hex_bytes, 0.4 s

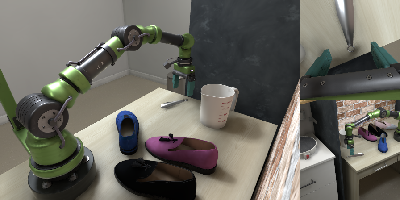R 145 372 775, 0 100 -1, -53 1 85, 94. Camera 1176, -2 48 88, 100 3 0

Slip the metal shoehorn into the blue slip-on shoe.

77780090D7F380B871007
